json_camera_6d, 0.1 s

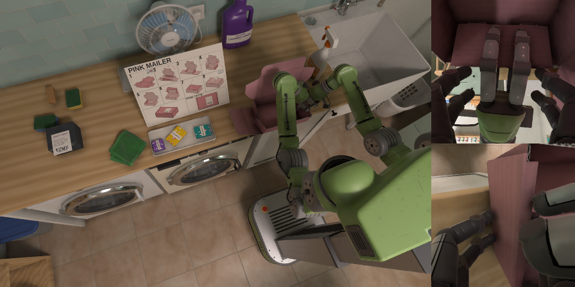R 418 -190 1257, -46 38 80, -85 8 -52, 21, tips 18 -19 147, 18 18 147, -18 19 147, -18 -18 147. L 426 -214 1188, 63 9 77, -29 -89 34, 84, tips 19 50 147, 18 -50 147, -18 -50 147, -18 50 147. Base. Camera 2021, 2 -36 -93
{"right": {"position": [0.418, -0.190, 1.257], "rotation": [0.267, 0.921, -0.283, -0.847, 0.084, -0.525], "gripper": 0.021, "thumb": [0.018, -0.019, 0.147], "index": [0.018, 0.018, 0.147], "middle": [-0.018, 0.019, 0.147], "ring": [-0.018, -0.018, 0.147]}, "left": {"position": [0.426, -0.214, 1.188], "rotation": [-0.715, 0.444, 0.541, -0.294, -0.892, 0.343], "gripper": 0.084, "thumb": [0.019, 0.050, 0.147], "index": [0.018, -0.050, 0.147], "middle": [-0.018, -0.050, 0.147], "ring": [-0.018, 0.050, 0.147]}, "base": [0.000, 0.000, 0.000]}

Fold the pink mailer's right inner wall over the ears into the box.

{"right": {"position": [0.420, -0.190, 1.252], "rotation": [0.259, 0.922, -0.286, -0.850, 0.077, -0.522], "gripper": 0.006, "thumb": [0.018, -0.018, 0.146], "index": [0.018, 0.013, 0.147], "middle": [-0.018, 0.017, 0.146], "ring": [-0.018, -0.013, 0.147]}, "left": {"position": [0.427, -0.214, 1.190], "rotation": [-0.746, 0.441, 0.499, -0.295, -0.891, 0.346], "gripper": 0.084, "thumb": [0.019, 0.049, 0.147], "index": [0.018, -0.050, 0.147], "middle": [-0.018, -0.050, 0.147], "ring": [-0.018, 0.050, 0.146]}, "base": [0.000, 0.000, 0.000]}
